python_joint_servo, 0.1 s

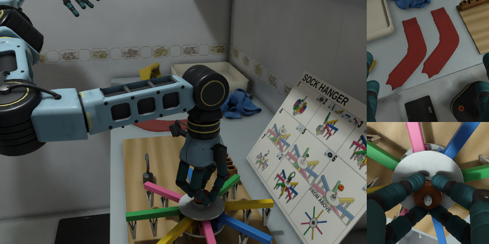R joints 130 114 -124 97 -105 95 160, 302 -590 921, 0 0 -100, 99 13 0, 5, tips 20 -10 130, 19 11 130, -19 9 129, -19 -8 129. L joints 63 69 -17 138 -82 91 -69, 386 182 1204, 55 -41 -73, -67 -73 -9, 112, tips 19 66 131, 19 -66 131, -19 -66 131, -19 66 131. Torso joints 705. Base. Camera -55 -1053 1339, 51 75 -41, 83 -56 0
right.servo_j([2.261, 1.990, -2.164, 1.698, -1.826, 1.654, 2.794])
right.gripper.move(0.005)
right.move_thumb(0.020, -0.010, 0.130)
right.move_index(0.019, 0.011, 0.130)
right.move_middle(-0.019, 0.009, 0.129)
right.move_ring(-0.019, -0.008, 0.129)
left.servo_j([1.094, 1.204, -0.296, 2.406, -1.427, 1.585, -1.209])
left.gripper.move(0.112)
left.move_thumb(0.019, 0.066, 0.131)
left.move_index(0.019, -0.066, 0.131)
left.move_middle(-0.019, -0.066, 0.131)
left.move_ring(-0.019, 0.066, 0.131)
torso.move(0.705)
base.move(0.000, 0.000, 0.000)

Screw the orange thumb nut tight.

right.servo_j([2.260, 1.994, -2.161, 1.703, -1.827, 1.656, 2.806])
right.gripper.move(0.000)
right.move_thumb(0.019, -0.001, 0.126)
right.move_index(0.019, -0.004, 0.123)
right.move_middle(-0.019, -0.003, 0.123)
right.move_ring(-0.019, 0.005, 0.123)
left.servo_j([1.093, 1.205, -0.295, 2.406, -1.427, 1.585, -1.209])
